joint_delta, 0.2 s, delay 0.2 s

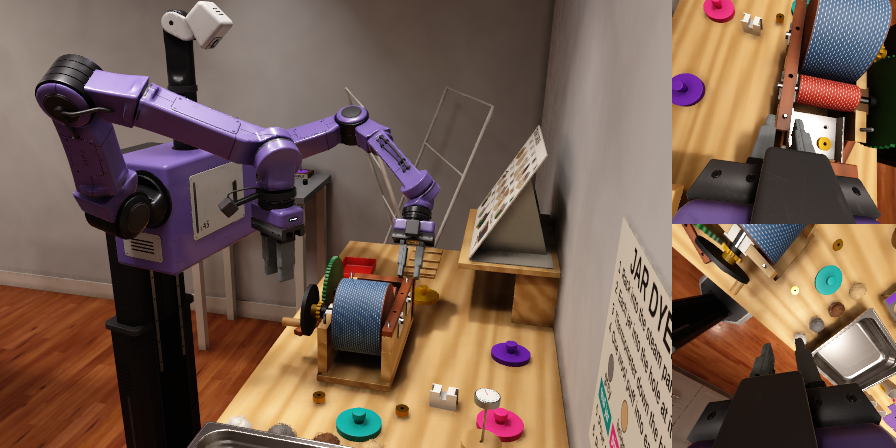R joints 170 29 19 116 -12 -79 -13, 428 -235 272, 0 0 -100, 91 -42 0, 32. L joints 116 48 51 97 -27 -53 -44, 548 138 145, 10 -59 -80, -99 -17 1, 26. Torso joints 786. Base. Camera 949 -1087 695, -41 85 -32, 90 43 0

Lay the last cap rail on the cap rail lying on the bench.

R499500500499500500500500 L492493500497498510495500 B500500500
